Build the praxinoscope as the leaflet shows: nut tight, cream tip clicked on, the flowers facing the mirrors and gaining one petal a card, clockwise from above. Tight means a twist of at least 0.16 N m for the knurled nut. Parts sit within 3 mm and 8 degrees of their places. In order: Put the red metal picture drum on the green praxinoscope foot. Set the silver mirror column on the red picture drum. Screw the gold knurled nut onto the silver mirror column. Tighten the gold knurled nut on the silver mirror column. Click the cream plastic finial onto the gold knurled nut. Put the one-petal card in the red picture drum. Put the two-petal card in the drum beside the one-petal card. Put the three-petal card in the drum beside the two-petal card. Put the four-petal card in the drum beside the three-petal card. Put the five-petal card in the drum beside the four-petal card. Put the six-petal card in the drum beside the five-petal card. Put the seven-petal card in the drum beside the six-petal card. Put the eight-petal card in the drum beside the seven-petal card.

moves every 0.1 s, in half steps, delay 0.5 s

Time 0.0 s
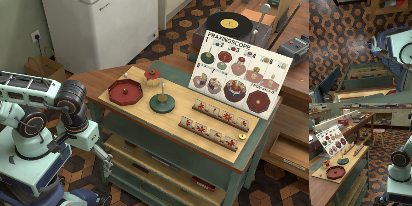C545 R451720404500600500408500540138e364649418

hold
B500499500
B501496499
B502491497
B502486496
B502482495
B503478494
B504474493
B505471492
B505469491
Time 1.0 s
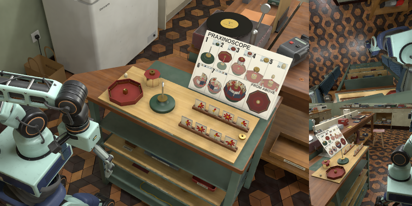C545 R453720403500600500408500540138e366649418

B505466491
B506464490
B506463490
B506462490
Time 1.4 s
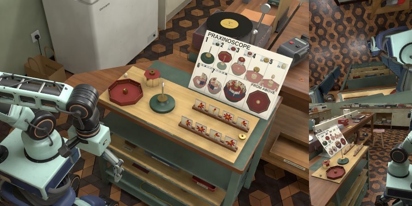C545 R461720399500600500409500542138e374649415

B506461489
B506463489
B505464490
B505465491
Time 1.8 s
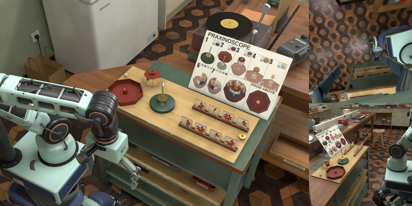C545 R474721393500600500410500544138e388649412

B505467491
B505469491
B505472492
B504476493
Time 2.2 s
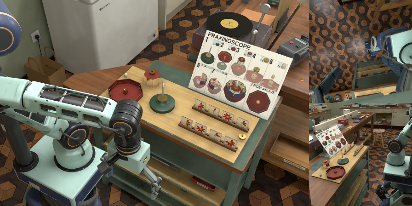C545 R488721386500600500412500547138e402649408

B503479494
B502483496
B502488497
B501493498
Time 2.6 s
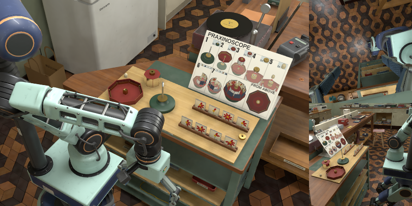C545 R500721379500600500413500550138e415649403

hold
hold
hold
hold
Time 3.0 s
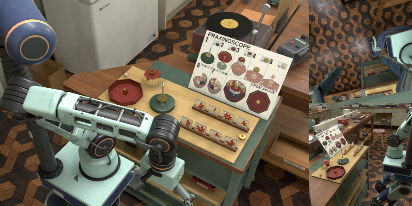C545 R508721375500600500414500551138e424649400

hold
R518500520499492497460
R539500544498484496460
R556500567496476495460
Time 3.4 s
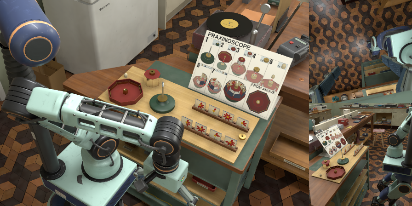C545 R510721374500600500414500551138e425649399

R564500581495468493460
R563502590494464490460
R559502593494464490460
R554502594494464490460
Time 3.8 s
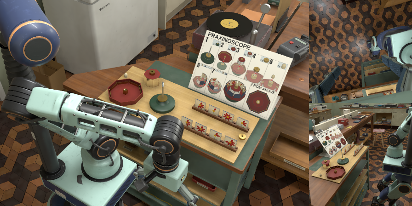C545 R510721374500600500414500551138e426649399

R548504593497464489469
R545504593497462489500
R541504593497462489500
R534504592495462488500
